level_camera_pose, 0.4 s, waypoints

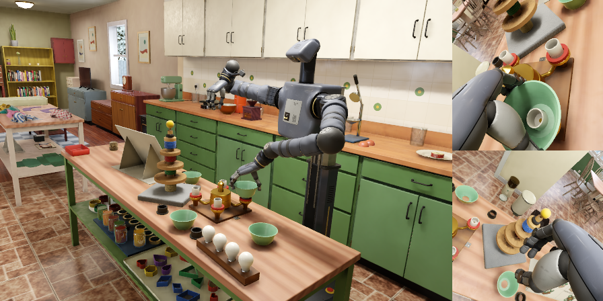R -41 221 1683, 0 100 0, -79 0 -61, 25, tips 15 27 125, 24 66 125, 6 67 125, -10 41 66, -22 39 59. L 103 546 1426, -3 100 5, 97 4 -23, 96, tips 16 19 119, 21 -108 123, 4 -94 125, -12 -95 122, -28 -106 100. Base. Camera 663, 1 26 97, 100 -3 0
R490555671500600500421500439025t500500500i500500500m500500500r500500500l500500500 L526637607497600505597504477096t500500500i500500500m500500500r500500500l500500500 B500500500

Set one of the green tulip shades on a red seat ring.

R490555671500600500421500439024 L526639607497600505597504477090t500496501i500503501m500501500
